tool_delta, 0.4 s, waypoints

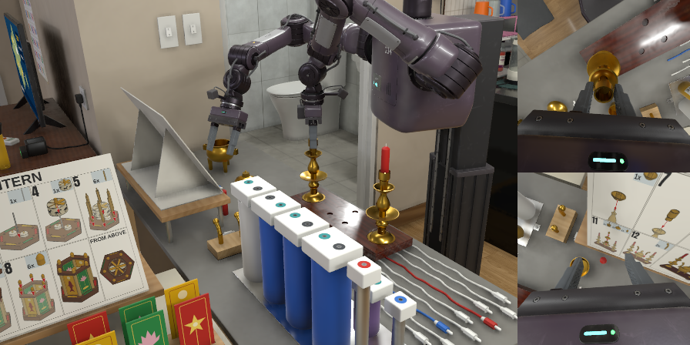R -144 519 1405, -29 87 -40, -81 0 58, 68. L 134 515 1412, 0 100 0, -7 0 -100, 33. Base. Camera 733, -2 39 92, 100 5 0

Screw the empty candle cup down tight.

R500500500500500500500 L500500501500500511509 B500500500
